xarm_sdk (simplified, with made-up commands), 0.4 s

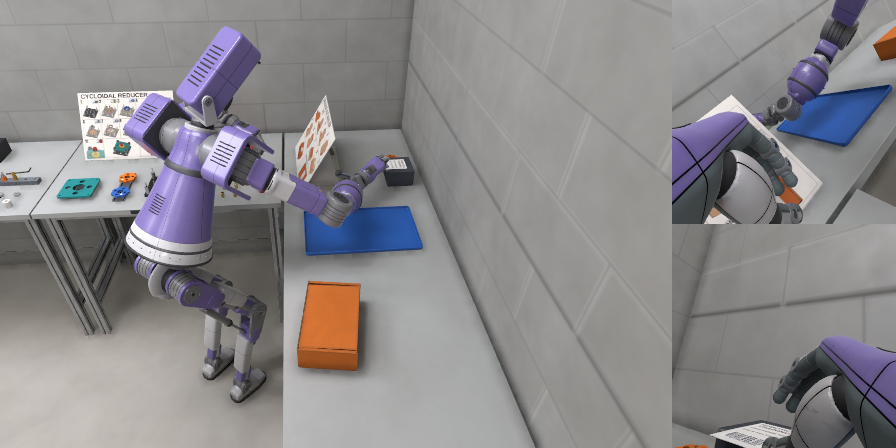R 699 -288 111, 85 18 -49, 52 -40 75, 33, tips 15 23 124, 24 71 125, 6 71 125, -10 40 66. L 391 104 172, 9 -33 -94, -25 91 -34, 15, tips 15 -32 124, 23 -62 125, 6 -63 126, -10 -40 66. Base. Camera -703 -1116 1093, 63 47 -62, 60 -80 0
right.set_servo_cartesian([698.6, -287.7, 111.4, 123.2, -25.6, 86.0])
right.set_gripper_position(288)
right.move_thumb(15.2, 23.1, 124.0)
right.move_index(23.7, 70.6, 125.0)
right.move_middle(6.4, 70.5, 125.0)
right.move_ring(-9.9, 40.1, 66.0)
left.set_servo_cartesian([391.5, 104.1, 172.2, -160.1, -0.2, -164.6])
left.set_gripper_position(136)
left.move_thumb(15.3, -31.8, 124.2)
left.move_index(23.4, -61.7, 125.0)
left.move_middle(6.4, -62.5, 125.6)
left.move_ring(-9.9, -40.3, 65.9)
base.move(0.0, 0.0, 0.0)

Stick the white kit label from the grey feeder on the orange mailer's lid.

right.set_servo_cartesian([740.6, -268.8, 82.0, 123.1, -25.6, 86.1])
right.set_gripper_position(290)
right.move_thumb(15.3, 22.9, 124.0)
right.move_index(23.9, 70.0, 125.1)
right.move_middle(6.3, 70.7, 124.8)
right.move_ring(-10.7, 40.1, 66.2)
left.set_servo_cartesian([391.5, 104.2, 172.2, -160.1, -0.2, -164.6])
left.set_gripper_position(134)
left.move_thumb(15.5, -31.6, 124.3)
left.move_index(23.4, -61.8, 125.0)
left.move_middle(6.3, -61.9, 125.9)
left.move_ring(-9.9, -40.3, 66.0)
base.move(-0.1, -0.1, 0.0)
